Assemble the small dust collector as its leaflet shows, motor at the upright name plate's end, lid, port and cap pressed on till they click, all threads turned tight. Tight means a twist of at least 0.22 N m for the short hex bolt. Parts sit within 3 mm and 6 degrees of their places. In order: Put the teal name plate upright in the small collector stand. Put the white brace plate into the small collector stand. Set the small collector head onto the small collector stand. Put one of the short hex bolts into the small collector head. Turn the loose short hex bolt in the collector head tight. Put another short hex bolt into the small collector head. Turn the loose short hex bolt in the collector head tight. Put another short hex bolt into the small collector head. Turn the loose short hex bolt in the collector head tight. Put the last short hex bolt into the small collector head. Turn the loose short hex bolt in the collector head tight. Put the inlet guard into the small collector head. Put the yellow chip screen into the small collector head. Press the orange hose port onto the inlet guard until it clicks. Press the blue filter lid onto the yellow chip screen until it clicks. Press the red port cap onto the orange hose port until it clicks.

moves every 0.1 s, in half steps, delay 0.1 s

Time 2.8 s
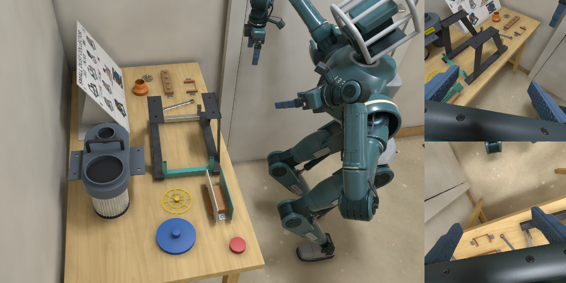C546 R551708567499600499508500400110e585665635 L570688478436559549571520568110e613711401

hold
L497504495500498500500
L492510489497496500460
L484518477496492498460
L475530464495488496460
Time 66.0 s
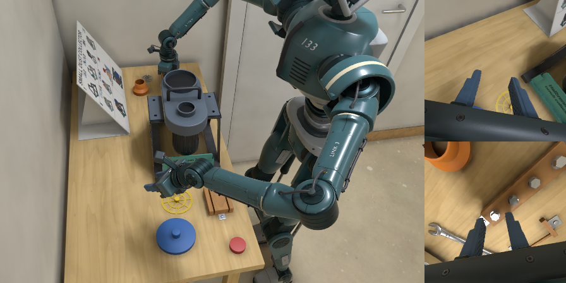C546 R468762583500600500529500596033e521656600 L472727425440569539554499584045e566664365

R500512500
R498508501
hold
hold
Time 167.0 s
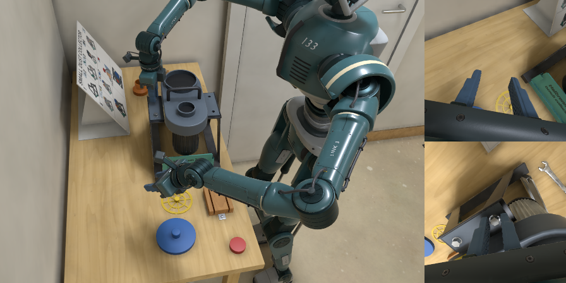C546 R463718507504600500507500600019e499643569 L472727425440569539554499584045e566664365

R500500500494392499500
R500500500496394501500
R500502500496396501500
R500498500494394499500
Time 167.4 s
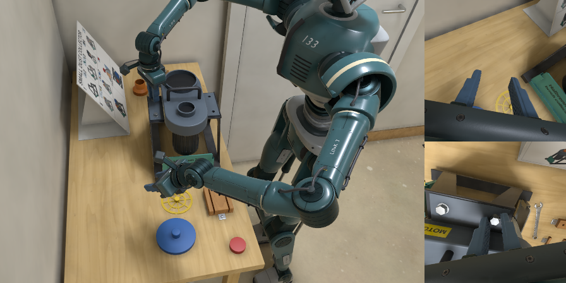C546 R463718507504600501433502574019e499643568 L472728426440569539554499584045e565663365

R500500500496392498500
R500500500496394498500
R500500500494394499500e500496500 Le499500498
R498500501494394499500
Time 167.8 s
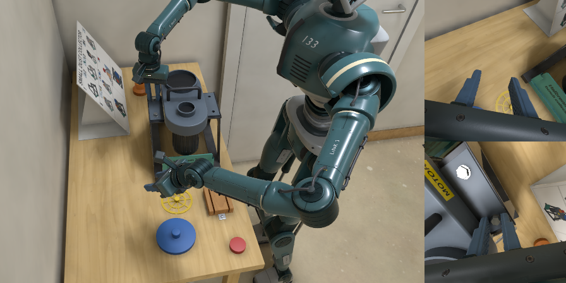C546 R463718507504600501400504503019e499645568 L472727425440569539554499584045e565663365

R500500500496392501500
R500500500496394501500
R500500500496396498500
R500500500496392498500
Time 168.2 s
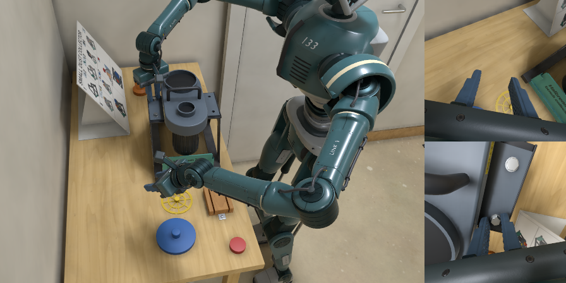C546 R463718507503600501422503438019e500645569 L472727425440569539554499584045e565663365

R500500500494392499500
R500500500494394499500e498496501
R500500500496394501500
R500500497497398500500
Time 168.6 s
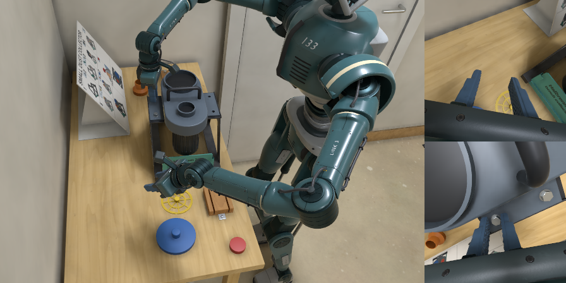C546 R463718507503600500501500400019e500645569 L472728426440569539554499584045e565663365

R500500500497416500500
R500500500497440500481
R500500500499468498500
R500500500500490500500
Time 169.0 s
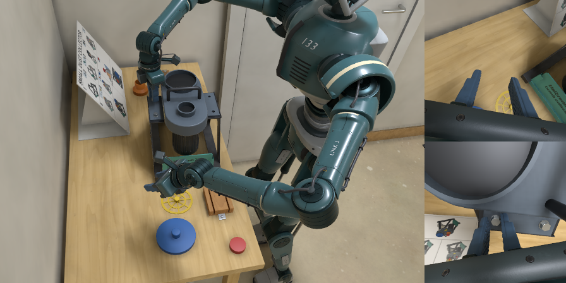C546 R463718507503600500554498416014e500646569 L472727425440569539554499584045e565663365

hold
hold
hold
R500500500500504500500
R500500500500524500500
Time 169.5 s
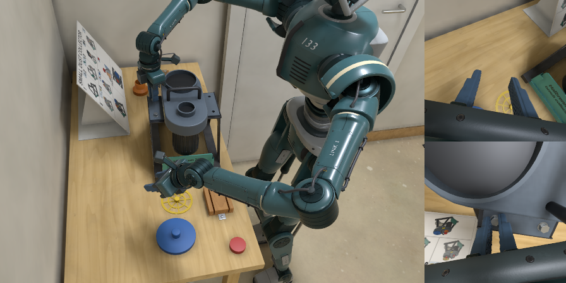C546 R463718507503600500556498417012e500646569 L472727425440569539554499584045e565663365

R500500500503548500500
R498500501504576499500
R498500501506600501500
R498500501506610501500e499492498
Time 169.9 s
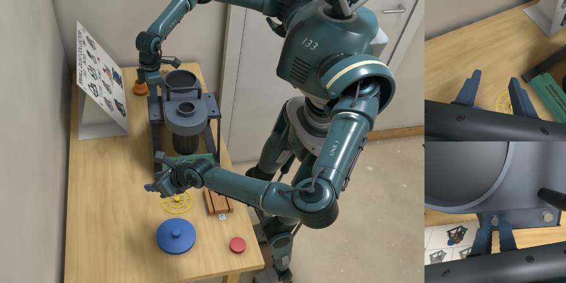C546 R463718507504600500524499403012e500646569 L472727425440569539554499584045e565663365

R498500501506610501500
R500500503506610501500
R500500503506612501500
R500500503506610501500
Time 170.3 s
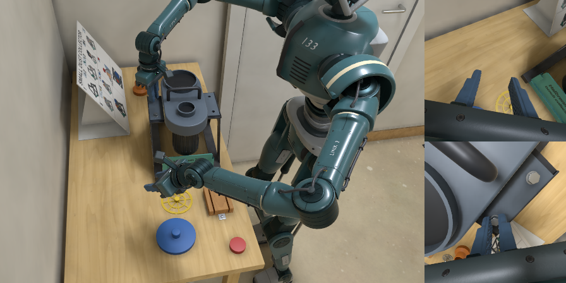C546 R463718507504600500444502417012e500645569 L472727425440569539554499584045e565663365

R500500503507610500500e497494495
R500500503507612500500
R501500502507612500500
R501500502506612501500
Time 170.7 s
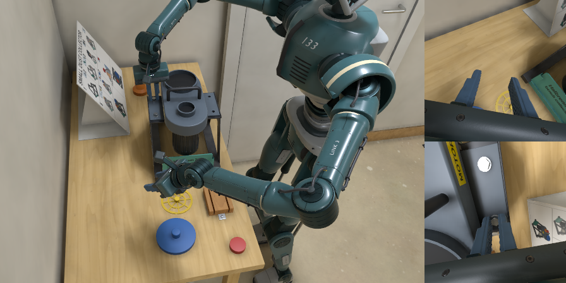C546 R463718507504600500401504486012e499644569 L472727425440569539554499584045e565663365

R501500502506610501500e499492498 Le500502500
R501500502506610501500
R501500502507612500500
R501500502506612498500
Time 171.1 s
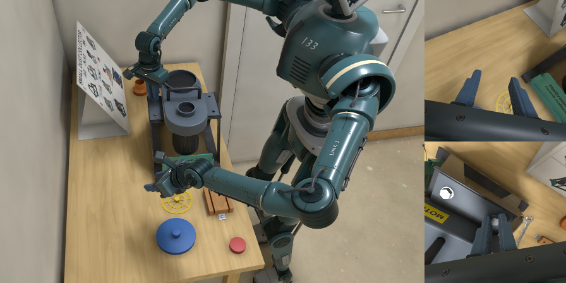C546 R463718507504600500417503556012e499643569 L472727425440569539554499584045e565663365

R501500502504608499500
R501500502506588501500
R501500502506562501500e499488496
R501500502503534500500
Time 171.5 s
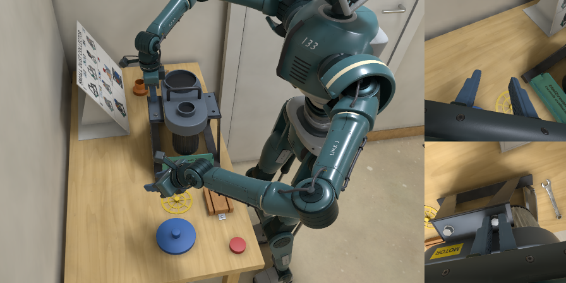C546 R463718507504600500490501599012e499643569 L472727425440569539554499584045e565663365

hold
hold
R501500502502506499500
R501500502502512499500
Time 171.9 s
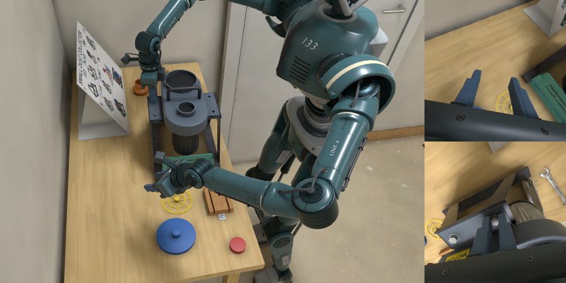C546 R463718507504600500505500600012e499642568 L472727425440569539554499584045e565663365

R501500502502518499500
R501500502503524500500
R501500502503526500500
R501500502503526500500
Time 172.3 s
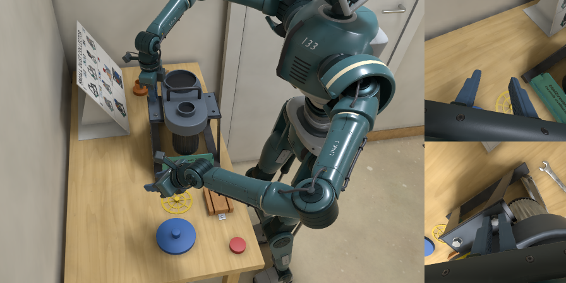C546 R463718507504600500519500598012e499642568 L472727425440569539554499584045e565663365

R501500502502528499500
R501500502502528499500
R501500502502528499500
R501500502503526500500
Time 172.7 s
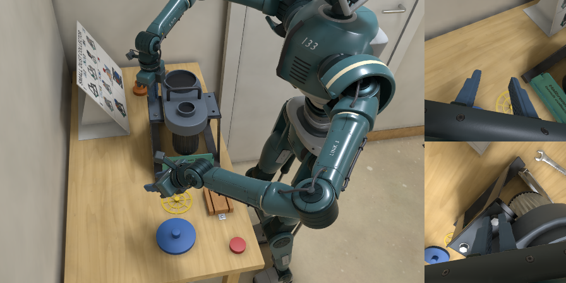C546 R463718507504600499538499592012e499642568 L472727425440569539554499584045e565663365

R501500502503520500500
R501500502502514499500
R501500502502512499500
R501500502502512499500
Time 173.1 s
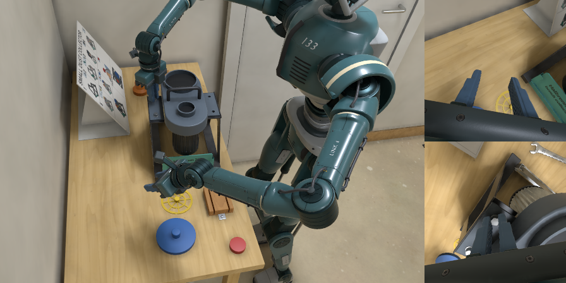C546 R463718507504600500551498586012e499642568 L472727425440569539554499584045e565663365

R500500500500498500500
hold
hold
hold
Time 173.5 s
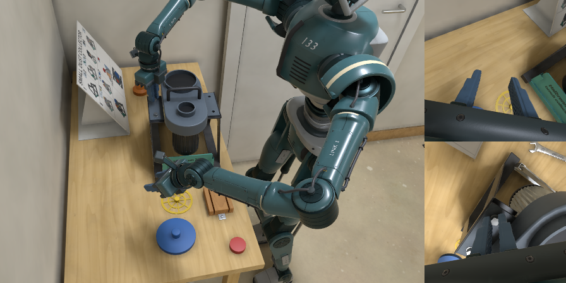C546 R463718507504600500553498585012e499642568 L472727425440569539554499584045e565663365

hold
R500500500500506500500
R500500500500510500500
R500500500500510500500
hold
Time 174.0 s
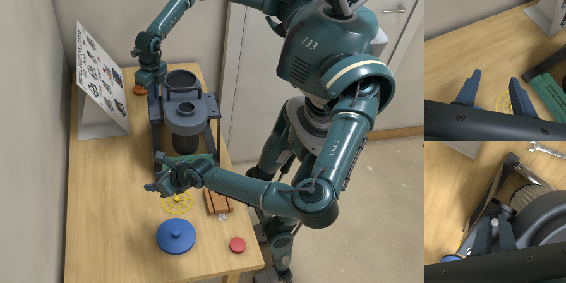C546 R463718507504600499555498583012e499642568 L472727425440569539554499584045e565663365

hold
R500500500500500500510
R500500500500500500507
hold
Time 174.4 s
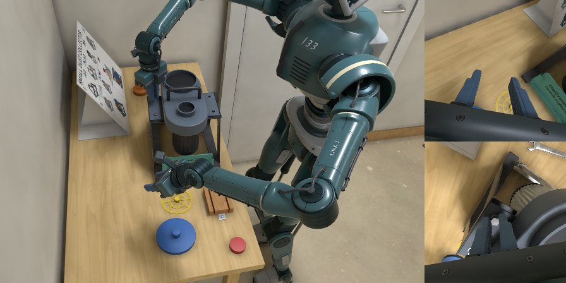C546 R463718507504600499556499583018e499642568 L472727425440569539554499584045e565663365

hold
hold
R500494500
R500488500
R500478503
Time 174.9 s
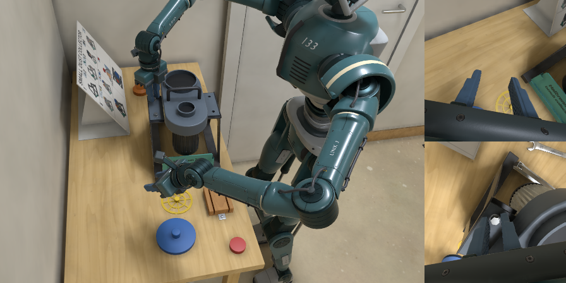C546 R463718507504600499556498583019e499642568 L472727425440569539554499584045e565663365

R497472507500498500513
R494476519500492500500
R491486536500484500500
R486502556500478500500
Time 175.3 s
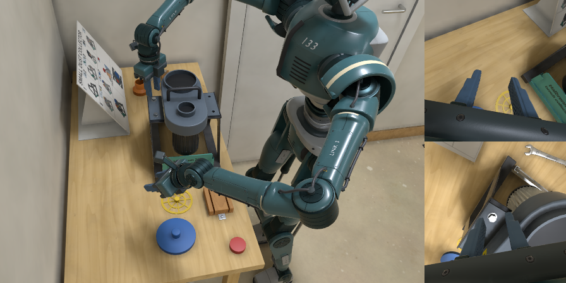C546 R462713510504600500552498585032e500640570 L472727425440569539554499584045e565663365

R484516572500472500500
R484528582501468502500
R486534585500466503500
R491536585498466501500
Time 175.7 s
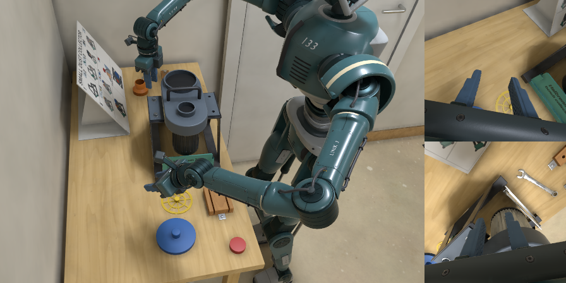C546 R458717526503600501533499595032e504641579 L472727425440569539554499584045e565663365

R495538584500466500500
R498540584501466502500e526512541
R500542588501466502500e526510538
R503544585498466501500e528512537
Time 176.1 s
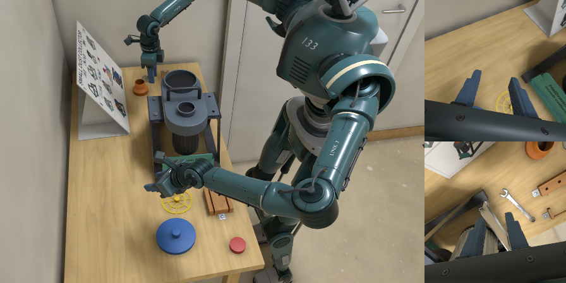C546 R457724542502600501510499599032e510645589 L472727425440569539554499584045e565663365

R507546583498466501500
R507544580498466501500
R510544581500466500500
R511542578501468502500
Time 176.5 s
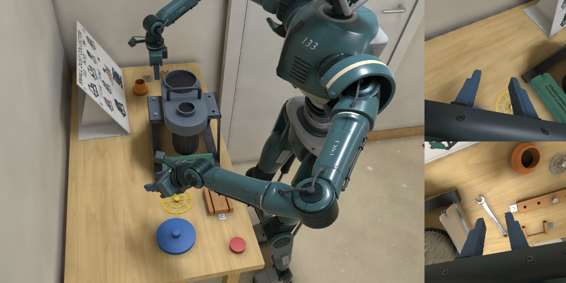C546 R459735563501600501481499598032e517648597 L472727425440569539554499584045e565663365

R511542578500468503500
R512542580498466501500
R510540581498466501500
R507540580500466500500
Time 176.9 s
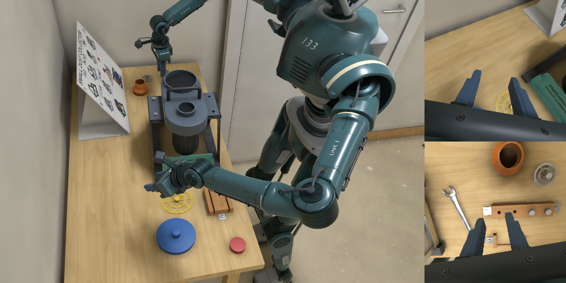C546 R461745581500600501457499590032e522651602 L472727425440569539554499584045e565663365

R505538584500466500500
R501532575498470501500
R500524563498476501500
R499516544501482502500
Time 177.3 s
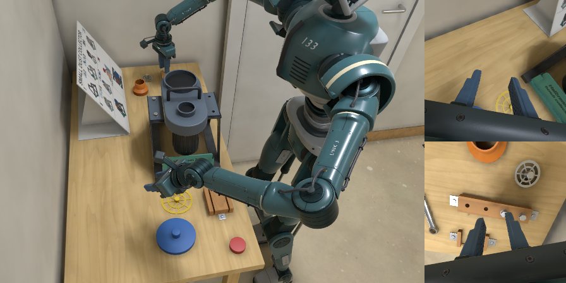C546 R462752598500600500437500578032e525655604 L472727425440569539554499584045e565663365

R499510527501488502500
R499504513
hold
hold
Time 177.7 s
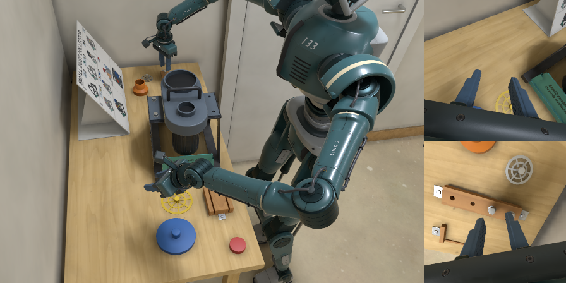C546 R462754603499600500432499573032e525657604 L472727425440569539554499584045e565663365

R500506497
R502514496
R502522496499498498500
R505528497
R505532497
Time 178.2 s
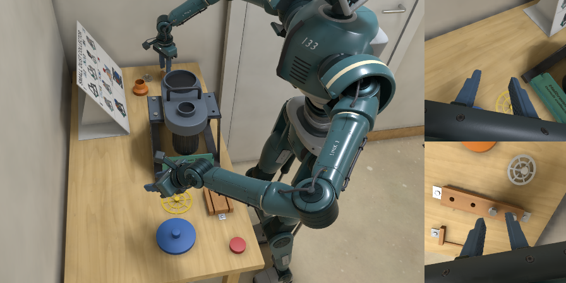C546 R463757603499600500431500573032e525658603 L472727425440569539554499584045e565663365

R503534498
R500528497
R502520499
R502514499
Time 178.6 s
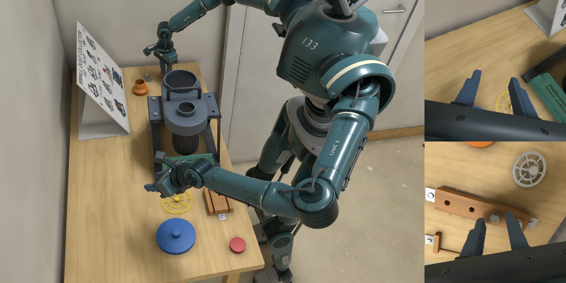C546 R463764602500600500431500573032e523662601 L472727425440569539554499584045e565663365

R498508501
hold
hold
R502500499500500500468
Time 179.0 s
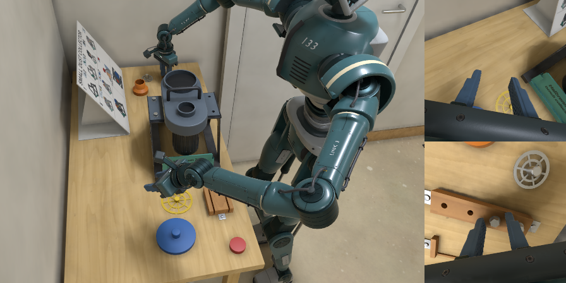C546 R463766602500600500431500573032e522663600 L472727425440569539554499584045e565663365

hold
hold
hold
hold
